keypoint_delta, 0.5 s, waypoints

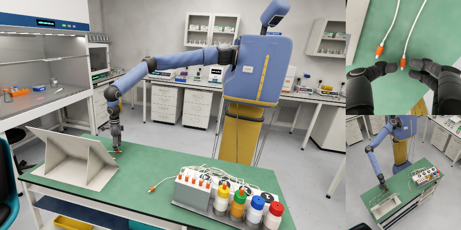R -322 677 1029, 1 100 -1, -19 1 98, 24, tips 0 -24 158, 15 23 160, -15 23 160. Base. Camera 718, 2 38 92, 100 -6 0

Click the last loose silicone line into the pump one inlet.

R493535500502500495495500503t500499501i500500500m500500500
